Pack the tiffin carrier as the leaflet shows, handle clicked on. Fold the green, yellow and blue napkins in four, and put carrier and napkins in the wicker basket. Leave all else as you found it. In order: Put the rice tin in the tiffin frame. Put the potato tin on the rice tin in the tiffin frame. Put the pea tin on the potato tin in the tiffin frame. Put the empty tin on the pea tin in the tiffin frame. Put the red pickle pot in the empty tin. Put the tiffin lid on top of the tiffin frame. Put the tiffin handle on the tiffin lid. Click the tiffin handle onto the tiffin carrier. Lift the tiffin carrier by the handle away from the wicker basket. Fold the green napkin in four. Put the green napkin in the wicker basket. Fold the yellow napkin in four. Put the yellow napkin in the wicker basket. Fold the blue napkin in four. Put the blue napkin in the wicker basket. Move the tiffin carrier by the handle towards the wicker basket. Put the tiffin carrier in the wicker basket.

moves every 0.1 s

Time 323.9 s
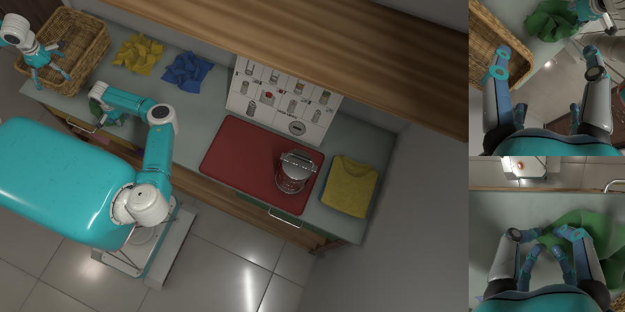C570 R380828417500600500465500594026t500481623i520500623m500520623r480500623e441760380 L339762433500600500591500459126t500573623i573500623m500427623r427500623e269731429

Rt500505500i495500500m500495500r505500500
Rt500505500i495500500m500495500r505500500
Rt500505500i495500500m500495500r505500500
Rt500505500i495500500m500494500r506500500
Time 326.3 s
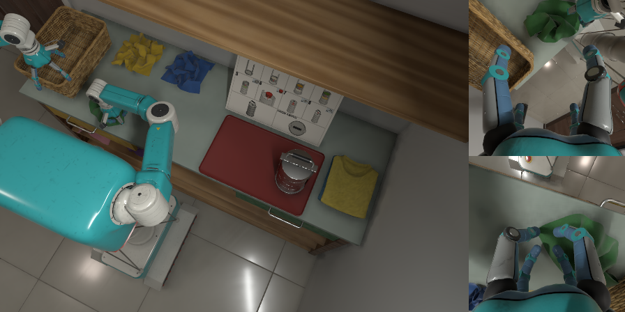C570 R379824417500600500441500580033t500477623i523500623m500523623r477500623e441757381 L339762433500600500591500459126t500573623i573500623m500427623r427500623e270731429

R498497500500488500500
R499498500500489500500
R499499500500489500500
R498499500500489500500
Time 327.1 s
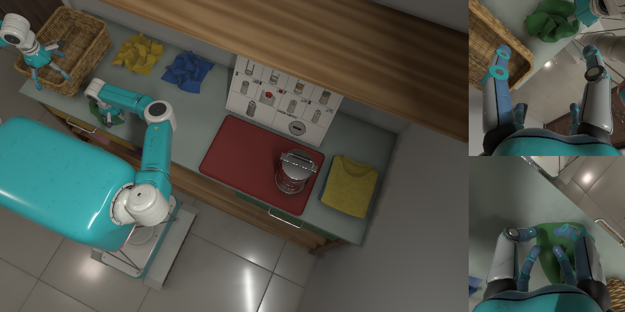C570 R378824417500600500417500555033t500476623i524500623m500523623r476500623e439756381 L339762433500600500591500459126t500573623i573500623m500427623r427500623e269731429

R499499500500491500500
R499499500500494500500
R499499500500497500500
hold
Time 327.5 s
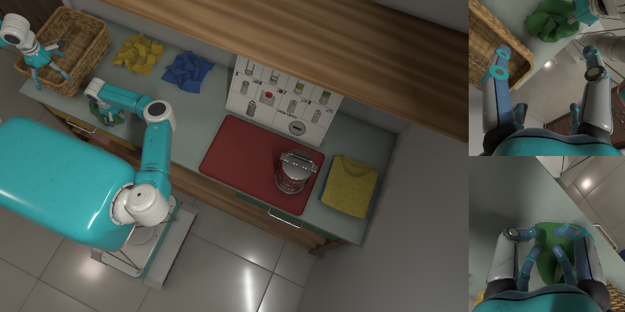C570 R378824418500600500412500547033t500476623i524500623m500523623r476500623e439756381 L339762433500600500591500459126t500573623i573500623m500427623r427500623e269731429

hold
R500502499
R500505499
R500506499
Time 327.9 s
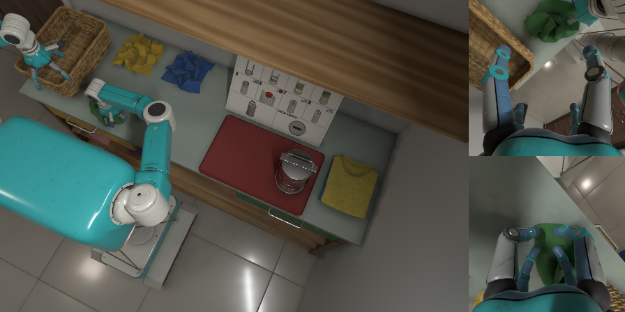C570 R378825417500600500412500547033t500476623i524500623m500523623r476500623e439757381 L339762433500600500591500459126t500573623i573500623m500427623r427500623e269731429

R500506499e498500500
R500505499
R500504500
R500503499
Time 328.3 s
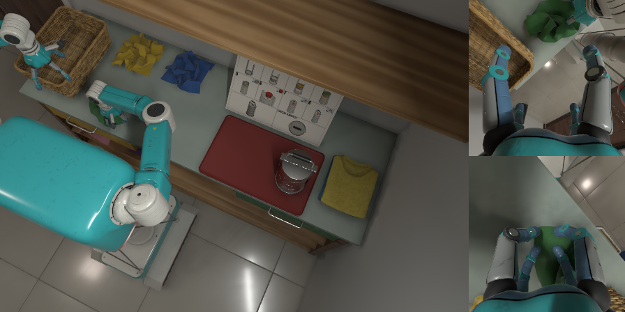C570 R378828417500600500412500547033t500476623i524500623m500523623r476500623e438757381 L339762433500600500591500459126t500573623i573500623m500427623r427500623e269731429

R500502499
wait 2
Rt500505500i496500500m500495500r504500500
hold
Rr504500500
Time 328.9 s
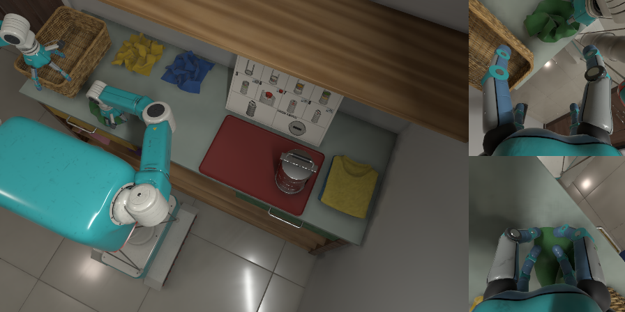C570 R378828417500600500412500547028t500479623i521500623m500521623r478500623e438757381 L339762433500600500591500459126t500573623i573500623m500427623r427500623e269731429

Rt500505500i496500500m500495500r505500500
Rt500505500m500495500r505500500
Ri496500500r505500500
Rt500505500i496500500m500495500r505500500
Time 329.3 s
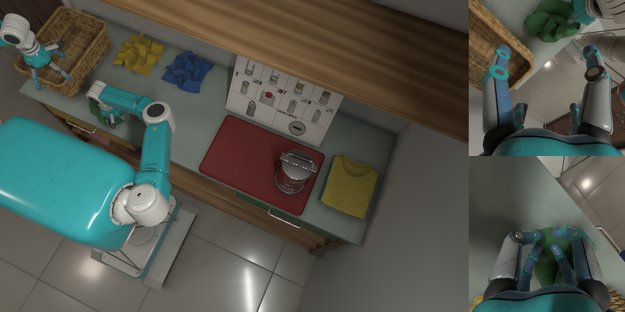C570 R378828417500600500412500547020t500484623i520500623m500518623r483500623e438757381 L339762433500600500591500459126t500573623i573500623m500427623r427500623e269731429

Rt500505500i495500500m500495500r505500500
Rt500506500i499500500m500494500r505500500
Rt500506500i500500499m500494500r505500500
Rt500501500i501500500m500494500r506500500
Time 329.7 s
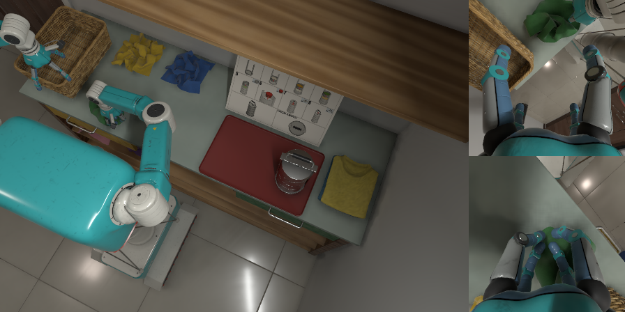C570 R378828417500600500412500547011t500488624i519500623m500513624r488500623e438757381 L339762433500600500591500459126t500573623i573500623m500427623r427500623e269731429

Rt500499499m500494499r506500500
Rm500493499r506500499
Rm500498499r506500499
Rt500505498i494500497m500494496r507500496
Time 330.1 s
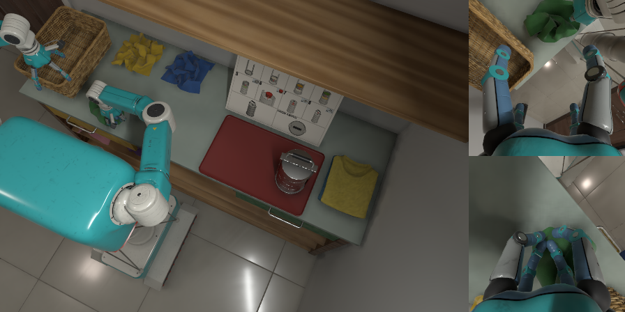C570 R378828418500600500412500547006t500487623i520500623m500508624r492500624e438757381 L339762433500600500591500459126t500573623i573500623m500427623r427500623e269731429

Rt500512495i484500493m500486491r515500491
Rt500517490i477500487m500478484r522500483
Rt500515491i480500489m500478485r522500484
Rt500515491i488500493m500479485r522500484
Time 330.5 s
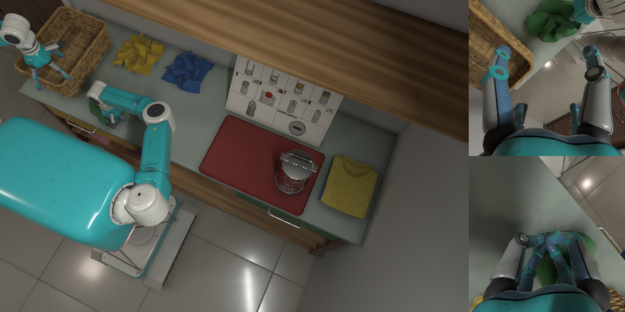C570 R378828418500600500412500547000t500492622i507500617m500505621r494500622e438757381 L339762433500600500591500459126t500573623i573500623m500427623r427500623e269731429

hold
hold
R500495498 L500499500500499500500t500492500i491500500m500509500r509500500
R501489498 L501499501500498500500t500488500i488500500m500512500r512500500e499494499
R502481499i489500493r523500484 L502499501500496500500t500489500i489500500m500511500r511500500e500491499
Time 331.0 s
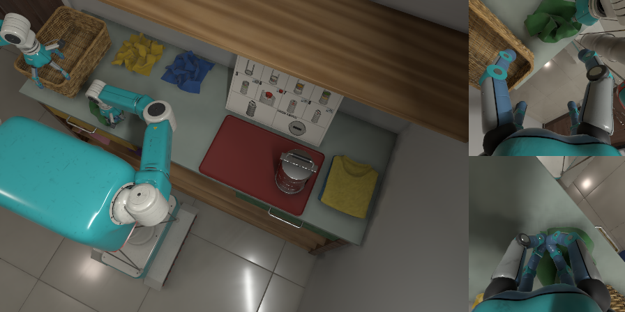C570 R378825417500600500412500547000t500494621i507500618m500505621r494500622e439756381 L339762434500600500592500461113t500564623i563500624m500437624r437500624e269730429

R503475498t500515490 L503498501500494500500t500491499i490500499m500510499r510500499e501493500
R503467497t500512492 L503499502500493500500t500494500i489500500m500511500r511500500
R505463497m500479486 L503500503500493500500t500495500i489500500m500511500r511500500e503495501
R509462496t500501502i504500505m500499502r504500502 L504500503500492500500t500495500i488500500m500512500r512500500
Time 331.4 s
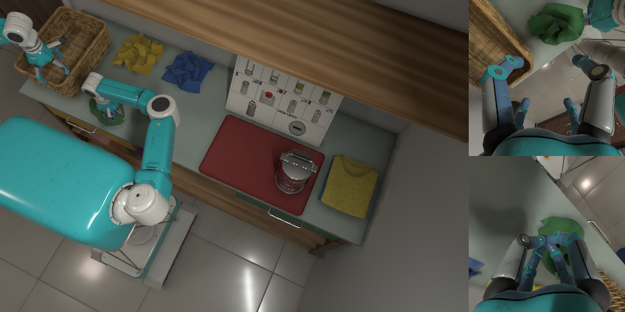C570 R380811416500600500412500547000t500494621i507500618m500505621r494500623e443749383 L340762435500600500596500471094t500556623i552500623m500448623r448500623e270727429

R512462494500499500500r503500501 L504499503501492500500t500494500i488500500m500512500r512500500e503494501
R513463493t500503501i503500504m500498501 L504499503501492500500t500492500i488500500m500512500r512500500e503494501
R514464492i499500502 L503499503500491500500t500491500i488500500m500512500r512500500e504499502
R514465492499499500500t500504499i496500500m500496499 L504500503500492500500t500491500i489500500m500511500r511500500
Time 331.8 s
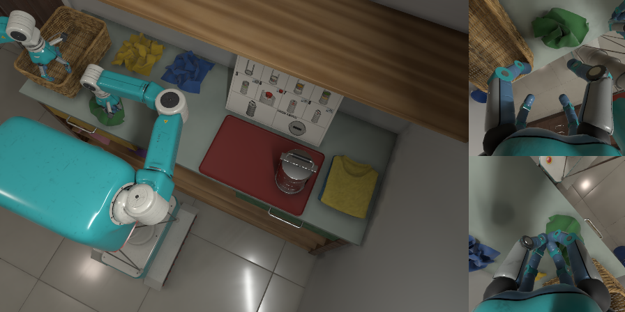C570 R387796413500600500411500546000t500493624i511500623m500506625r492500626e451741383 L342763436500600500599500483071t500547623i538500623m500462623r462500623e272725430

R509478495i495500500r505500497 L502500502500495500500t500492500i495500500m500505500r505500500
R503492498i494500500 Lt500489500i495500500m500505500r505500500
Ri494500499 Lt500493500
Rt500505497i495500497m500493496r509500495 Lt500488497i480500493m500520493r520500493
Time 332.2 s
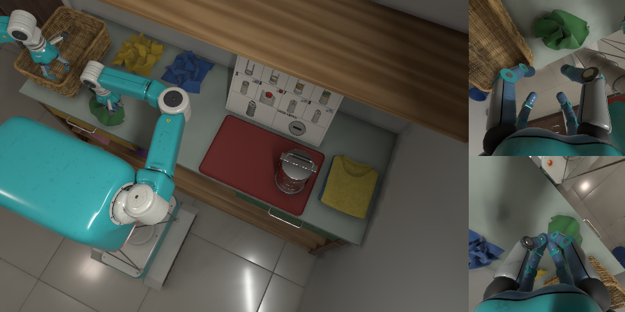C570 R388792413500600500411500545000t500494625i509500625m500506625r492500625e454738383 L342763437500600500599500486055t500536623i532500623m500468623r468500623e272726430

R500499499t500507497i494500496m500491496r510500495 Lt500496500i499500500m500501500r501500500
Ri494500496r511500495 Lt500489497i486500495m500514495r514500495
Rt500507497m500491496 Lt500500502i509500503m500491503r491500503
Lt500501501i507500502m500493502r493500502
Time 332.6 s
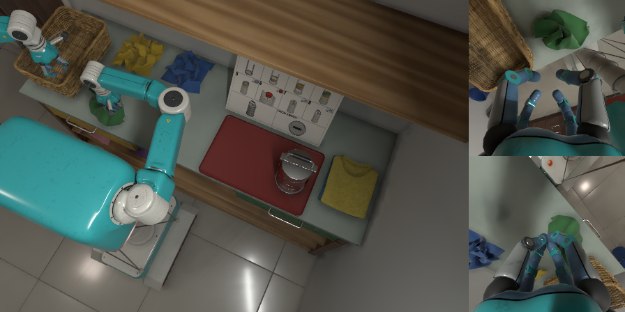C570 R388792412500600500411500545000t500494625i509500624m500506625r492500626e454738383 L342763437500600500599500486040t500529622i525500621m500475621r475500621e272726430

Rt500506497m500493496r510500495
Rt500505497r509500495
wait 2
Rt500506497i493500497m500492496
Ri496500498m500492495r506500497
Rt500501499i499500500m500497498r503500498
Rt500482505i515500504m500517504r479500505
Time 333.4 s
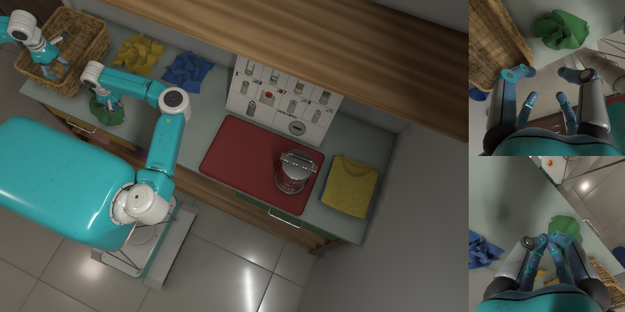C570 R388792412500600500411500545000t500494624i509500624m500506624r492500625e454739383 L342763437500600500599500486050t500532623i532500623m500468623r468500623e272726430

Rt500456505i560500501m500544505r446500502
Rt500445501i578500489m500558501r421500488
Rt500453496i570500482m500554496r433500483
Rt500476495i542500481m500534493r457500482
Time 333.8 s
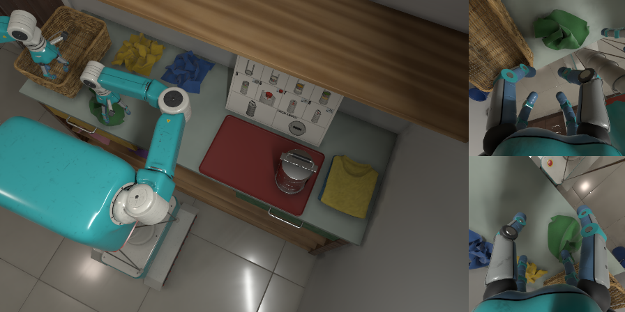C570 R388792412500600500411500545099t500443628i575500622m500555629r426500623e454739383 L342763437500600500599500486050t500532623i532500623m500468623r468500623e272726430

Rt500485495i518500489m500518494r479500487
Rt500492497i508500494m500507497r490500492
Ri505500496r496500496
Rr497500497
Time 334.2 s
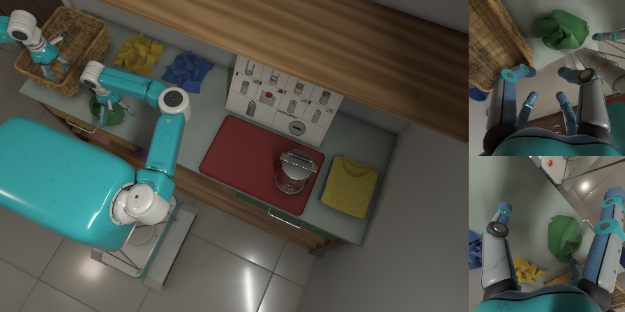C570 R388792412500600500411500545126t500428623i594500610m500572623r406500610e454739383 L342763437500600500599500486050t500532623i532500623m500468623r468500623e272726430

R499500500t500505500m500495500r498500498
R497504500t500513500m500488500
R495509501
R494511502t500510499m500490499
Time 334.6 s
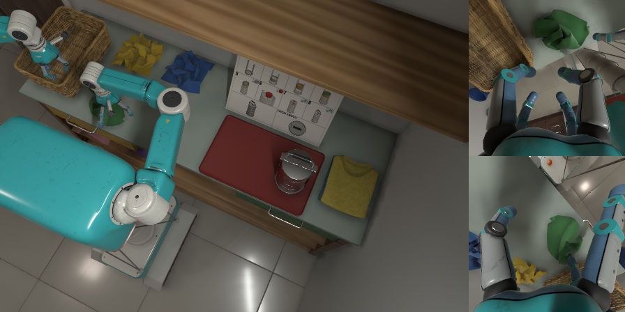C570 R387795413500600500411500545111t500438624i597500608m500562624r404500609e453740383 L342763437500600500599500486050t500532623i532500623m500468623r468500623e272726430

R494511502t500506499m500490499
R494511501t500505500m500489500
R494511502t500505500m500488500
R494510502t500506500m500488500
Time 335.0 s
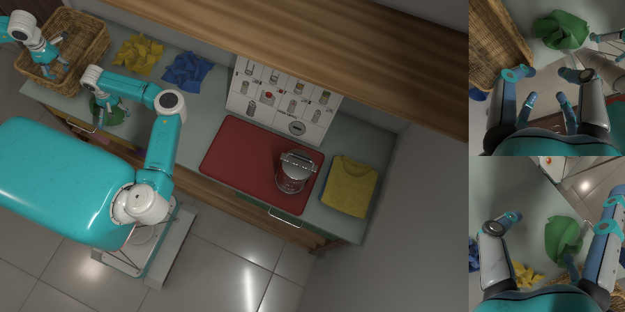C570 R384800414500600500411500545092t500445623i597500608m500551623r404500609e450743383 L342763437500600500599500486050t500532623i532500623m500468623r468500623e272726430

R494511502501501500500t500507500m500488500
R495511501t500508500m500488500
R495511501t500508500m500488500
R494510502t500508500m500489500
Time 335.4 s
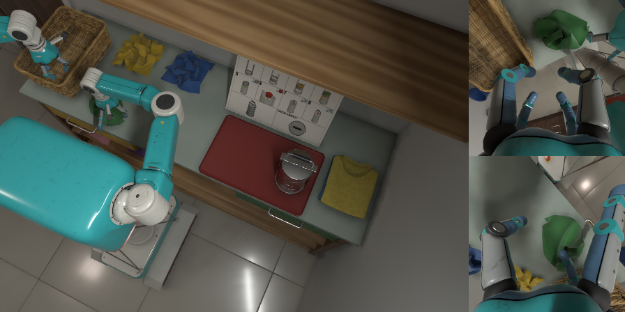C570 R382805415500600500411500546070t500454623i597500608m500537623r404500609e447746383 L342763437500600500599500486050t500532623i532500623m500468623r468500623e272726430

R494510502t500508500m500495500
R494511502t500512500m500495500
R494511501t500509500m500499500
R494511502t500504499i499500501m500490498r501500501
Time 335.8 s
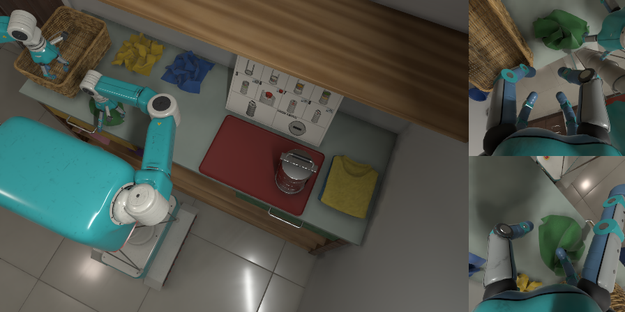C570 R380811416500600500411500546051t500466623i597500608m500531623r404500609e443749383 L342763437500600500599500486050t500532623i532500623m500468623r468500623e272726430

R494511502t500503500i499500500m500499500r499500500
R494511502t500505499m500493498r500500501
R494511501t500512497i498500502m500487495r504500504
R495511501t500501500i502500498m500499500r501500500
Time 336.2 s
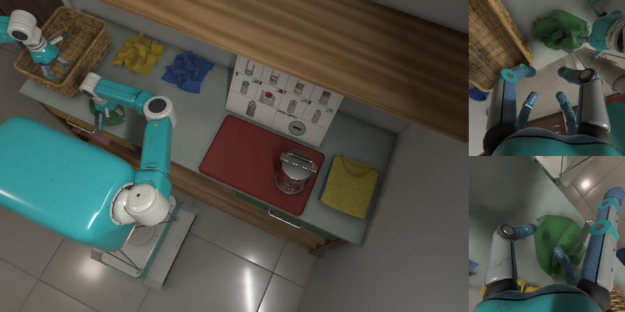C570 R377816417500600500411500546038t500472622i593500611m500524621r405500609e440752382 L342763437500600500599500486050t500532623i532500623m500468623r468500623e272726430

R496511501t500498501i502500498m500506502r499500499
R497511501i503500497
R498510500t500498501i503500497
R499506499
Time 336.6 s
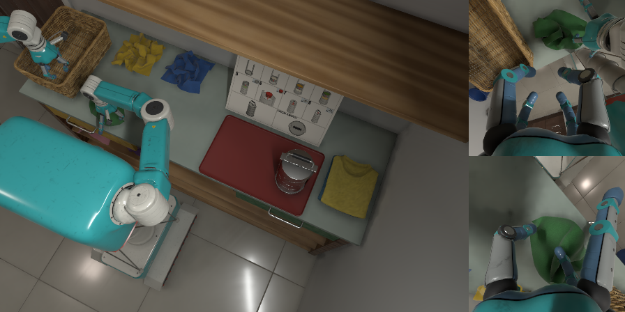C570 R376821418500600500411500546045t500470623i593500611m500528623r404500608e437755382 L342763437500600500599500486050t500532623i532500623m500468623r468500623e272726430

hold
hold
hold
R500498500 L500498499
R500497500e501499502 Le501502500
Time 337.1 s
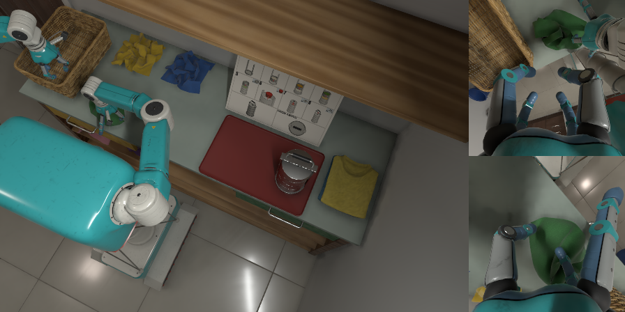C570 R376822418500600500411500546046t500470623i593500611m500529623r404500608e437755382 L343763437500600500599500486050t500532623i532500623m500468623r468500623e272726430

Re502501503 Le502505501
Re503505503 Le502508501
Re503507503 L500497500e503509501
R500498499500501500500e503509503 Le503511502
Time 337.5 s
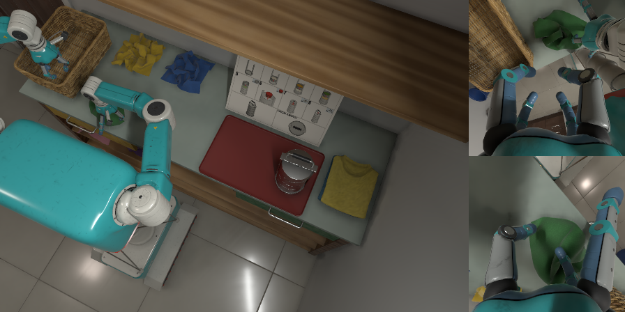C570 R376822418500600500411500546046t500470623i593500611m500529623r404500608e438757383 L343763437500600500599500486050t500532623i532500623m500468623r468500623e273729431

Re503509503 Le503511502
Re502509503 Le503511502
R499499499e502509503 Le503510501
Re502509503 L500499499e504511502
